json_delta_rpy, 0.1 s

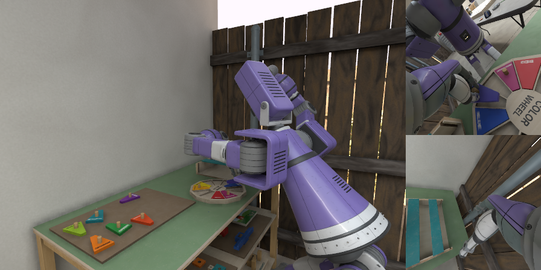R 474 -409 436, 0 0 -100, 87 -50 0, 96, tips 15 -12 123, 21 106 124, 4 106 125, -13 107 122. L 381 -83 83, -10 -9 -99, 99 -7 -9, 8, tips 15 -32 124, 24 -56 125, 6 -54 126, -10 -40 63. Base. Camera -342 800 469, 74 -66 -14, -67 -74 -2

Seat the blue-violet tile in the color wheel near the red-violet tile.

{"left": {"position": {"x": -0.8, "y": 0.2, "z": -5.2}, "rotation": {"roll": -0.2, "pitch": 0.0, "yaw": -0.5}, "grip": 0.00}}
